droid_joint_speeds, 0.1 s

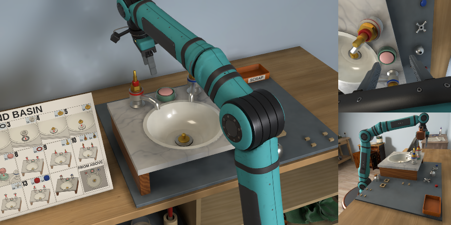R joints -19 10 74 -10 99 102, 716 181 243, 2 -17 -98, 100 9 0, 65. Camera -496 402 924, 79 -18 -58, -25 -97 -3

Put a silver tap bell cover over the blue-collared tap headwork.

[0.16, 0.16, 0.07, -0.18, -0.22, -0.21, 0.41]
